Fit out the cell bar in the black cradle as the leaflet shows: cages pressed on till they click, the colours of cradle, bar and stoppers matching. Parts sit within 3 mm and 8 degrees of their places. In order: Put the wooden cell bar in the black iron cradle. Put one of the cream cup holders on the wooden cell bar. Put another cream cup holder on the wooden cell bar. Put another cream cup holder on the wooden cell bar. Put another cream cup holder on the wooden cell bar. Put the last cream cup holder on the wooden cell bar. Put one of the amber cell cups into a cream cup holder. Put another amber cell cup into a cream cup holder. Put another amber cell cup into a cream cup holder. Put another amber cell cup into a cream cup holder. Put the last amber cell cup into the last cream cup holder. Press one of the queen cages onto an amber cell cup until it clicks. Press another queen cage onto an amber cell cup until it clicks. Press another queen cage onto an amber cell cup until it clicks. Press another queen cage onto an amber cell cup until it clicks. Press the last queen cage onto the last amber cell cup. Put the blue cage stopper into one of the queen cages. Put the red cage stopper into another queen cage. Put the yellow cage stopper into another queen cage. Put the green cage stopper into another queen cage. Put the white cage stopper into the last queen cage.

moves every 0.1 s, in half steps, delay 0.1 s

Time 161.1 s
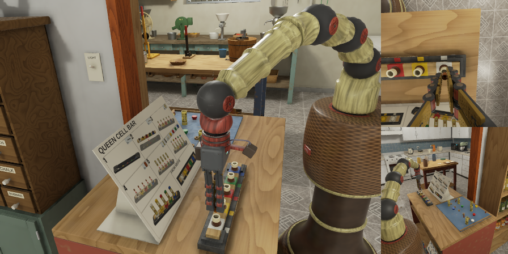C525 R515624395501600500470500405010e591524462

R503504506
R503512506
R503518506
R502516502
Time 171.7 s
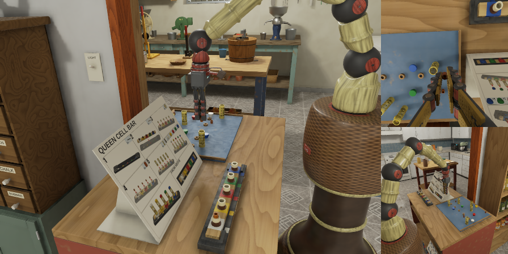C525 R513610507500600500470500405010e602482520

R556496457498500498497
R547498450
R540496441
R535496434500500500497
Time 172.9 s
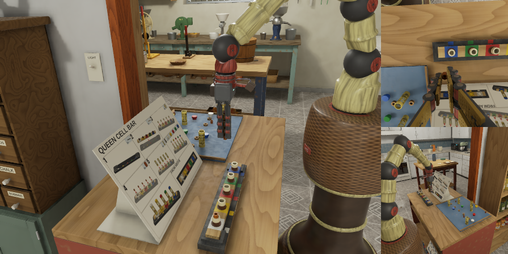C525 R528609463501600501470501405010e607483500

R485496389498500500497
R483498389498500502497
R485500391498500500497
R486504397498500500497
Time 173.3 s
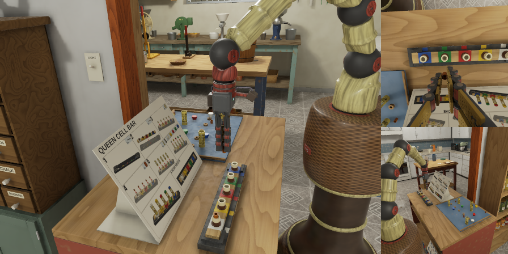C525 R525610440500600501470501405010e602491488

R488508407498500500497
R490514419
R491516430498500502497
R493524440498500502497
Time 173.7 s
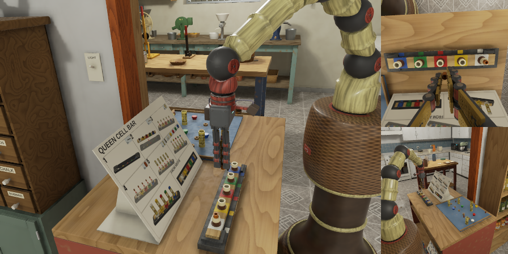C525 R522612421501600501470501405010e598500478

R495532452498500502497
R497540466498500500497
R499542480
R501534494498500500497
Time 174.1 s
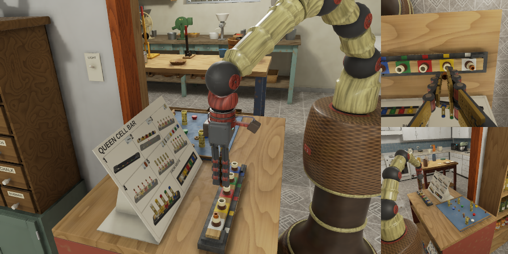C525 R521620412501600501470501405010e595508472

R502522502
R503508504498500502497
R503500504498498500497
R502496502500498500497
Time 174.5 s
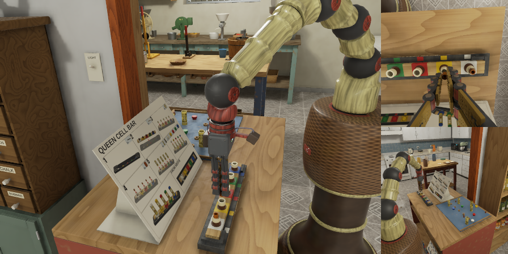C525 R520625411500600500470500405010e595510472

R500496502500500500500
hold
hold
R503502504
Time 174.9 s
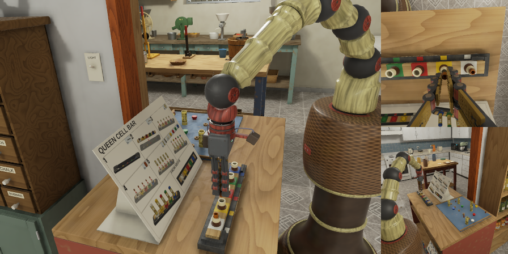C525 R520625411500600500470500405010e595510471

R503508504
R503514504
R503514504500500500497
R503512504500500500497
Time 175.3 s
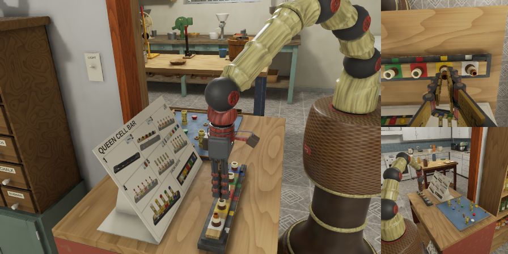C525 R520628411501600500470500405010e594511471

R502508502500500500497
R502506502498500502497
R502508502498500502497
R505504503500500500500
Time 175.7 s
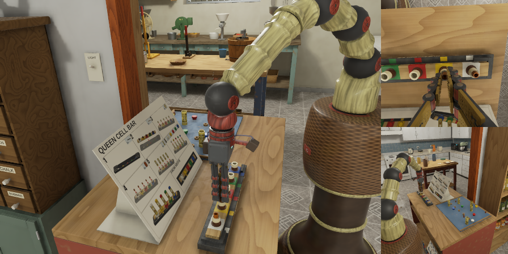C525 R520630411500600500470500405010e594512471

R503500504500500500497
R502496502500500500500
hold
R502496502500500500497
hold
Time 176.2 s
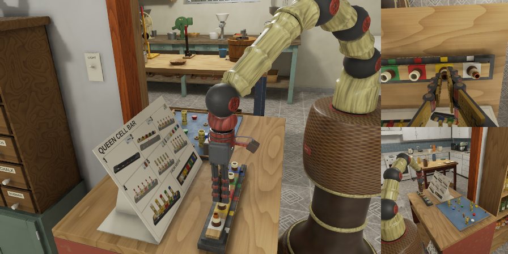C525 R520631411500600500470500405010e594512471

hold
R503496504500500500510
R503496504500498500507
hold
R502496502
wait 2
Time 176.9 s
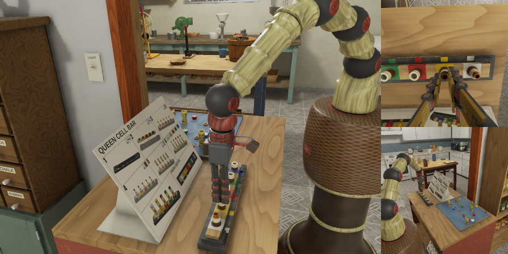C525 R520631411500600500471500404017e594513471

hold
R503492504
R503474504
R503454508
R502440514
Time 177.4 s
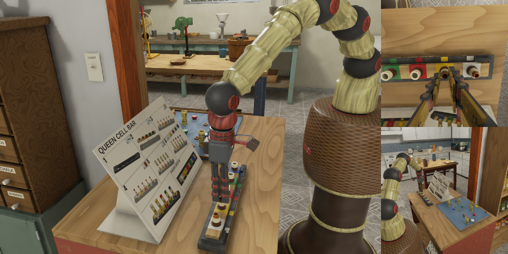C525 R520627412500600500471500404017e595510472

R502442524
R499450535
R499458545500502500507
R500464553500504500500
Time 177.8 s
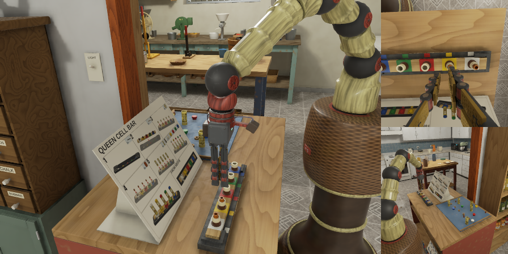C525 R520616419500600500470500405017e597503476

R499468561500504500500
R499476573500508500500
R499482585500512498500
R499490597502514498500
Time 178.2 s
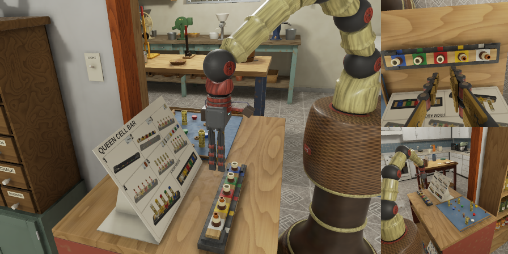C525 R519613431500600499465499406024e599496484

R496494606502516500500
R497498612502516500500
R497500616500518500500
R495500616500518500500
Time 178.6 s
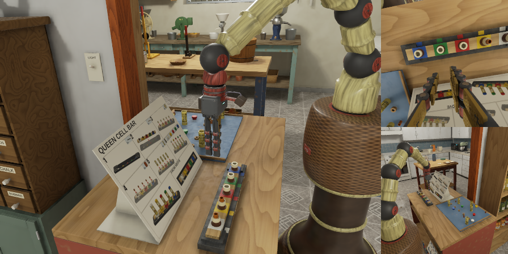C525 R518613456500600499453499412024e600490495

R495504614502518500500
R490504611502516500500
R486506607502516500500
R483508602502516500500
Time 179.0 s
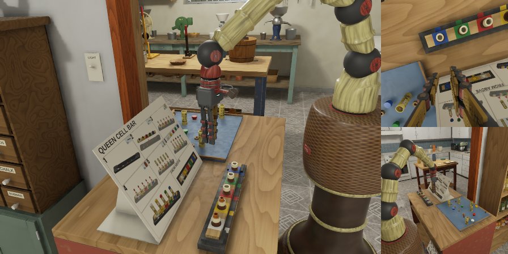C525 R516614475501600499445500417024e599488506

R480510594502514500500
R475510589500514502500
R470512583500514502500
R465514578502514500500
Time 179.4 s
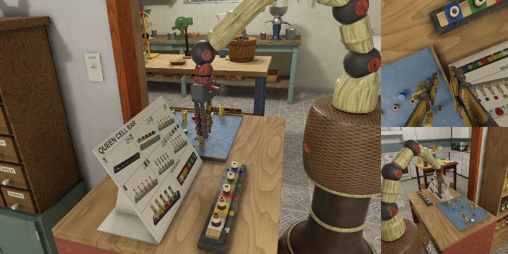C525 R511617493500600499436499423024e596489513

R462516570502512500500
R457518563502512500500
R452520558500510502500
R440526558500510502500
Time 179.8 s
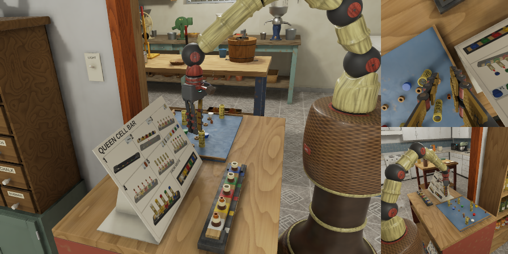C525 R500622507501600499430500429024e589495519

R430532559500510502500
R424538560500508502500
R428542557500504502500
R448542544
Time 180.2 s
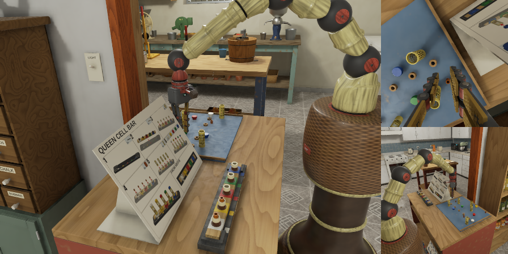C525 R485631518501600499427500432024e578507524

R466538529
R486530512
R496520503
R502508500
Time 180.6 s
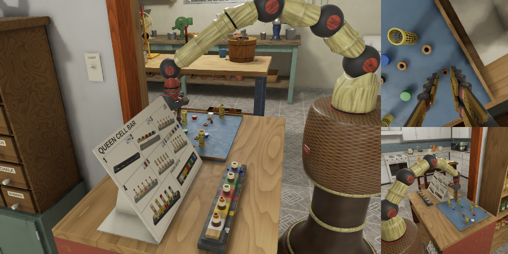C525 R482636520501600500427500432024e573514526

hold
hold
hold
R502512502500502500500
R502526502
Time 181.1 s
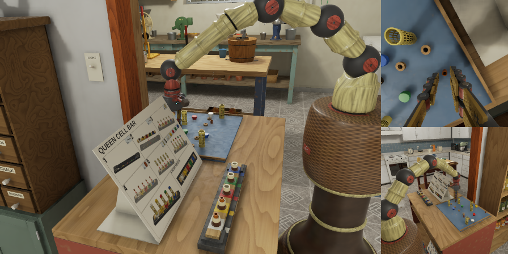C525 R482637520500600500427500432024e573514525

R504530501
R502518500500500500484
hold
R502498502
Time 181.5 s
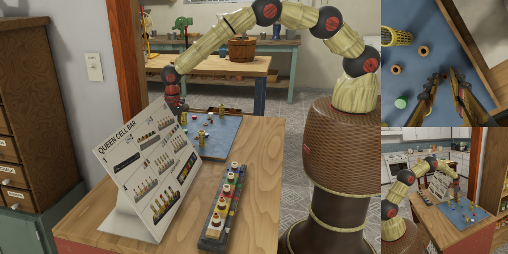C525 R482642520501600500426501433024e571517525

hold
hold
hold
hold
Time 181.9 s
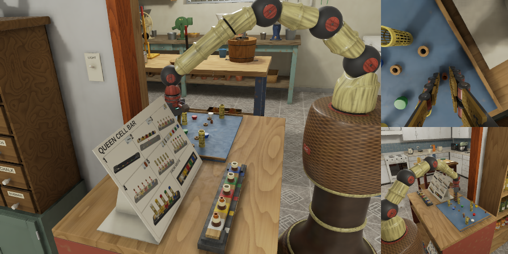C525 R482642520501600500426500433013e571517525

hold
R502496502500500502496
hold
R504494501500500500504
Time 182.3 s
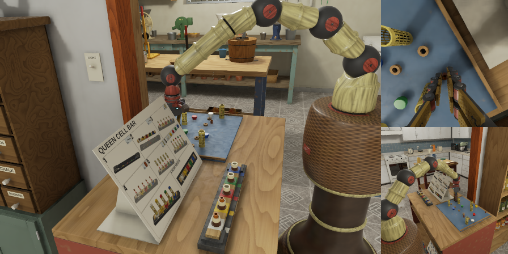C525 R482642520500600500426500433010e572517525

R504478499
R504460499
R509440495
R519434491
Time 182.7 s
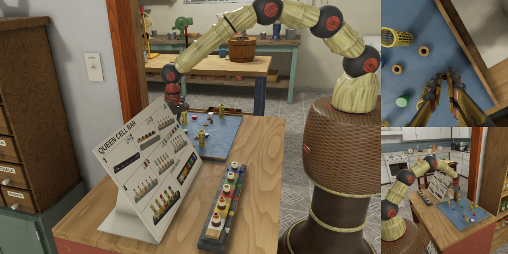C525 R482638520500600500426500433010e574513525

R528438484500498500500
R535446478
R546458469500496498500
R553464464500494498500
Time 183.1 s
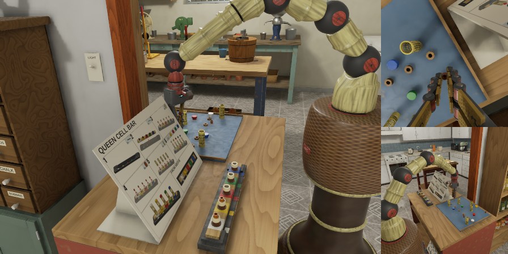C525 R487627516499600500427500432010e581503523

R564476456500490498500
R570482453500486500500
R567488449500486500500
R561490446500486498500
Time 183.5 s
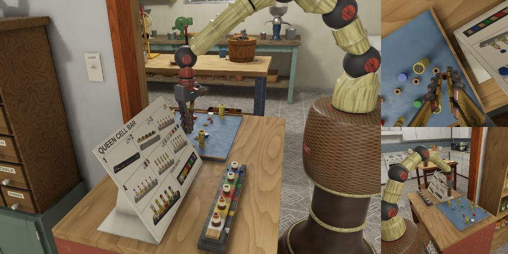C525 R500622507499600501432500426010e589494518

R556494441500486498500
R551494434498484498500
R547492424498484498500
R546490416498484498500
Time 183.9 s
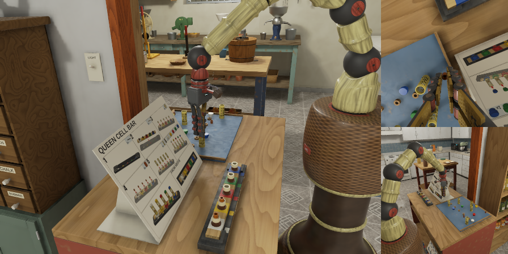C525 R511622494500600500440500420010e595491512

R539490409500482500500
R536492404500482500500
R529492398498482498500
R525492395498482498500
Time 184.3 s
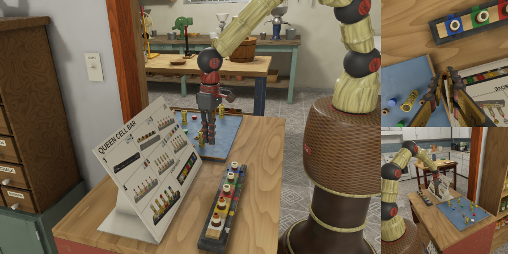C525 R518621475500600501450501413010e599490503

R520490394498480500500
R520490390498480500500
R520490390498480500500
R518492390498482500500
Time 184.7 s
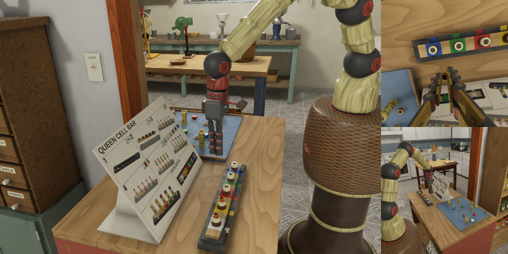C525 R522619453500600501463501407010e600492493

R516496394498488500500
R516500403498494500500
R513512427
R509520452
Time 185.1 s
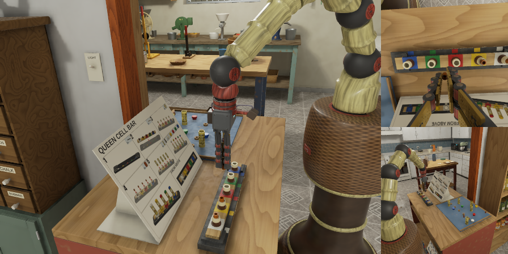C525 R525620430500600501470501405010e600497483

R505522479
R503516495
R503508504
Re484508490
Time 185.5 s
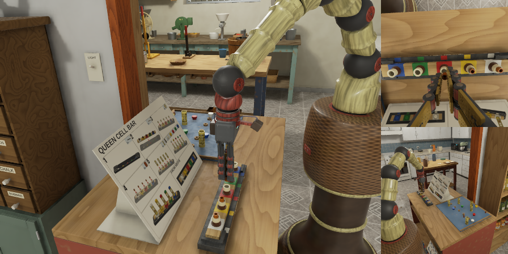C525 R526624427500600500470500405010e599500481

hold
hold
hold
R502502502
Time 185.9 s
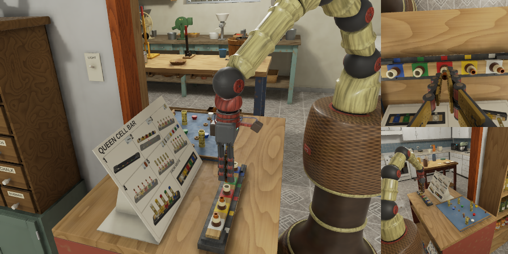C525 R526625427500600500470500405010e599499480

R503510504
R503516504
R503516504
R502512502
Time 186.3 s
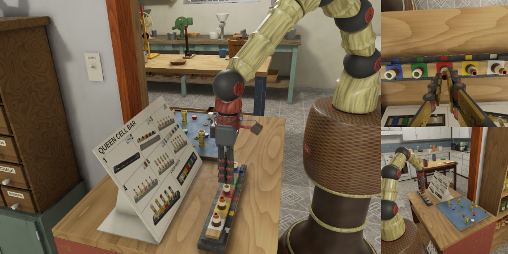C525 R526627428500600500470500405010e598501480

R502510502
R502508502
R503508504
hold
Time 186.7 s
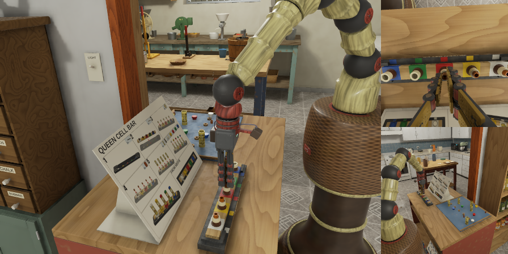C525 R526630428500600500470500405010e597502479

hold
hold
R502496502500500500510
R502496502500498500508
hold
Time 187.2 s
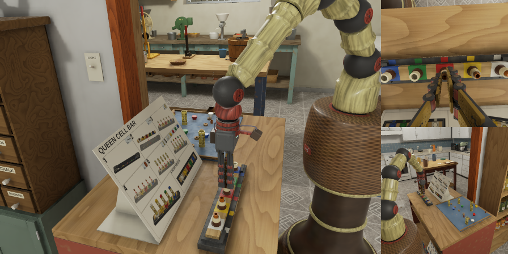C525 R526631428500600500470500405010e597502479

hold
hold
hold
hold
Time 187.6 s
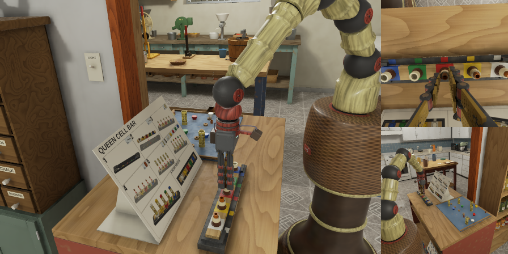C525 R526631428500600500470500404018e597502479

R503494504
R503478508
R500462516
R497458537
R493468564
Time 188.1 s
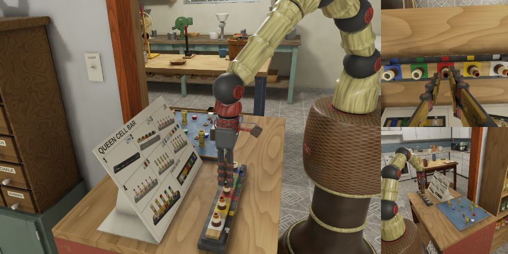C525 R526626429500600500471500404018e599499482

R489482591
R486490607500500500506
R485494618
R485494618
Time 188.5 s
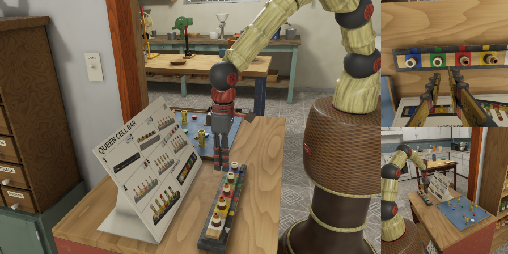C525 R523624450500600499470499404018e599493493

R485494618
R485496618
R481494618
R482496620
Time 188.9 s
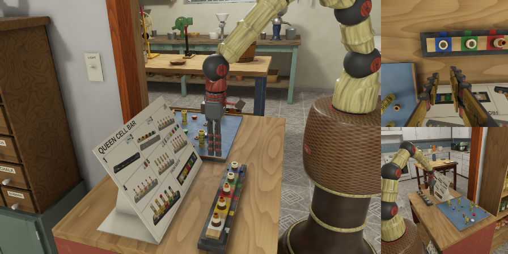C525 R519623471500600499471499404024e598490504

R478496619
R477498617
R475496615
R473494615
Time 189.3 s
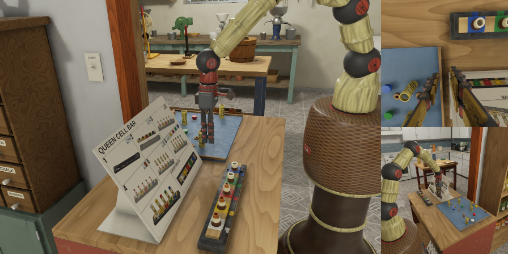C525 R514623497500600499471499404024e596490515

R471494616
R469496616
R467496616
R465496615
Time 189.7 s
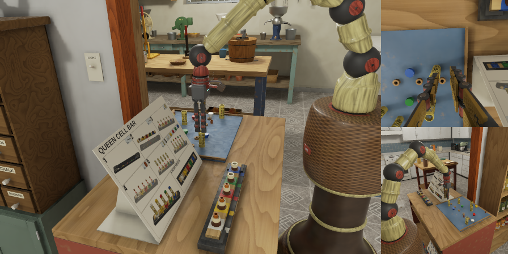C525 R507623520500600499471499404024e592491526

R464496613
R462496613
R461494613
R462496613
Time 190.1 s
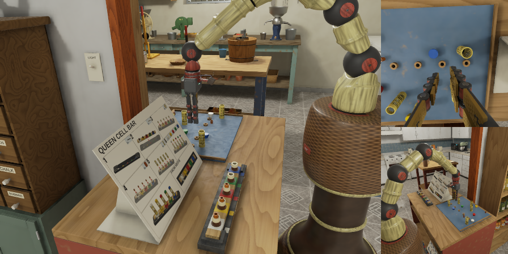C525 R500623539500600499471499404024e587496536

R464496613
R464496611
R464496611
R462496611
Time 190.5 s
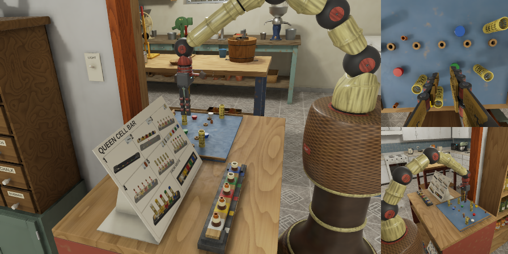C525 R491622565501600499471499404024e582503547

R462496611
R462498609
R466502606
R467506600
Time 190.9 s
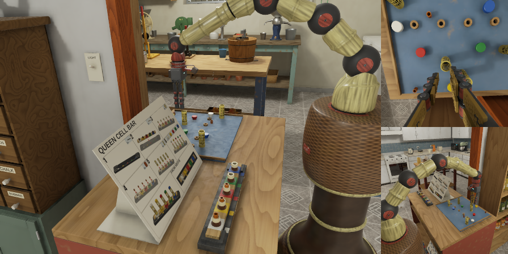C525 R484623584501600499471499404024e576514559

R471512587
R477518572
R481524560
R483532549
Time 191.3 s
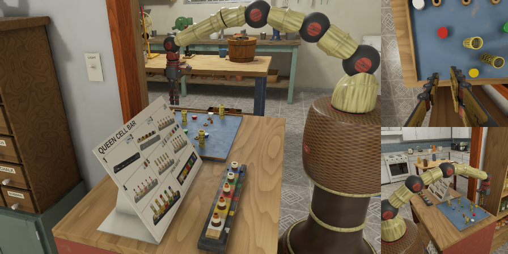C525 R478626602501600499471499404024e572527567

R489540536
R495544521
R501536508
R502522500
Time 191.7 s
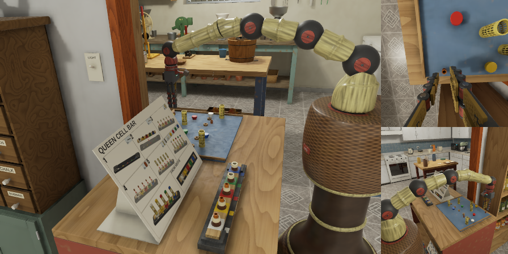C525 R475636609501600499471499404024e569537571

R502506498
R504500497
hold
hold
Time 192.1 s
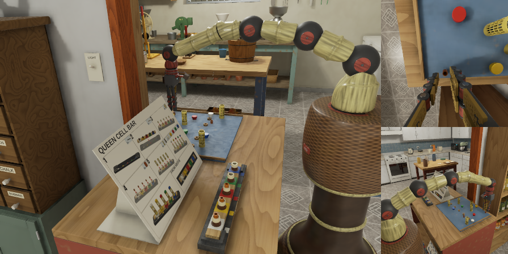C525 R475637609500600500471500404024e569538571

hold
hold
R503494495
R505494493
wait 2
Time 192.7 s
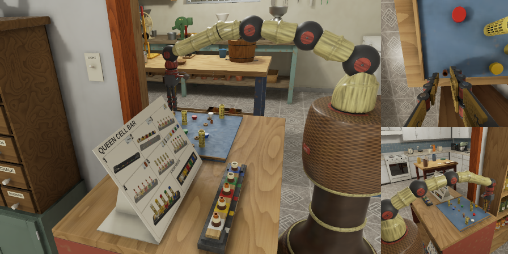C525 R475637608500600500470500404024e569537571

hold
R502510498500502500500
R502524498
R501528496
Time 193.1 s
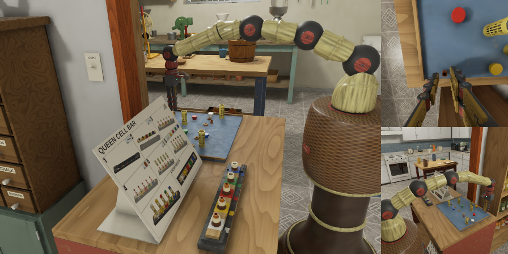C525 R475638608500600500470500405024e569539571

R502518498500500500484
hold
hold
hold
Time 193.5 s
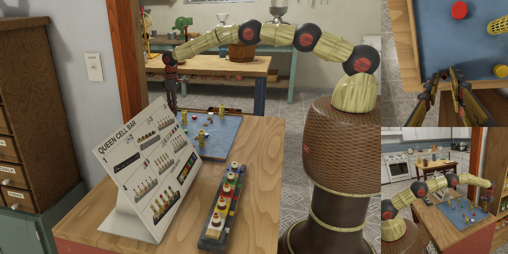C525 R475643608501600499470500405024e568541571

hold
hold
hold
hold
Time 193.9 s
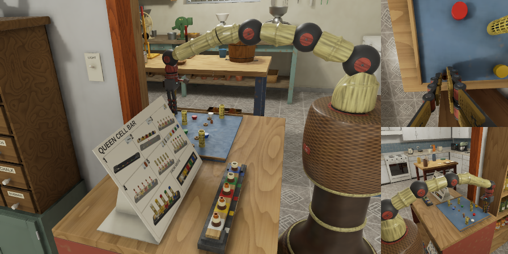C525 R475642608500600499470500405010e568541571

R504496497500500500497
R504496497500500500497
R504494497500500500497
R503480495502500502497
